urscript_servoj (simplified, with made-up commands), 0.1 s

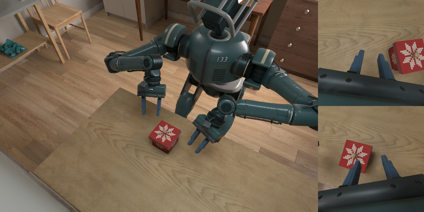R joints 79 39 -56 125 -110 99 52, 442 -103 164, 48 22 -85, 41 -91 0, 50. L joints 108 50 -100 126 -110 64 60, 471 118 124, 56 -24 -79, -39 -92 0, 33. Torso joints 245. Base. Camera 884 242 878, -53 -36 -77, -53 85 -3
right: servoj([1.3752, 0.6793, -0.9771, 2.1762, -1.9126, 1.7275, 0.9054])
right: rq_move(140)
left: servoj([1.8887, 0.8647, -1.7467, 2.1905, -1.9169, 1.1256, 1.0452])
left: rq_move(178)
set_torso([0.245])
set_base([0.000, 0.000, 0.0000])

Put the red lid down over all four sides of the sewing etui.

right: servoj([1.3722, 0.7311, -0.9386, 2.1846, -1.8719, 1.7327, 0.8661])
left: servoj([1.8869, 0.8643, -1.7482, 2.1911, -1.9196, 1.1252, 1.0469])
set_base([0.000, 0.000, 0.0001])
